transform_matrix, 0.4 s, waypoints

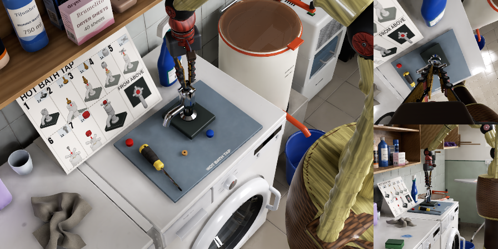R 614 168 215, -1 0 -100, -22 -97 0, 16. Camera -269 647 1296, 54 -28 -79, -52 -85 -5
matrix: 0.975 -0.222 -0.011 0.614 -0.222 -0.975 -0.001 0.168 -0.011 0.003 -1.000 0.215; gripper: 0.016

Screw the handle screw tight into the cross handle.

matrix: 0.775 0.632 -0.013 0.615 0.632 -0.775 0.002 0.169 -0.009 -0.010 -1.000 0.215
